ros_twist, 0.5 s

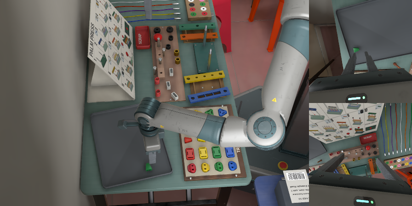R 596 86 977, 0 0 -100, 0 -100 0, 128. L 430 622 782, 0 -1 -100, 47 -88 1, 34. Camera 170 1289 2029, 21 -57 -80, -95 -32 -2

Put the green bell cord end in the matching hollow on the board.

right_twist: {linear: {x: 0.000, y: 0.000, z: 0.000}, angular: {x: 0.00, y: 0.00, z: 0.00}}
right_gripper: {position: 0.128}
left_twist: {linear: {x: 0.004, y: 0.017, z: -0.046}, angular: {x: 0.00, y: 0.00, z: 0.05}}
left_gripper: {position: 0.034}
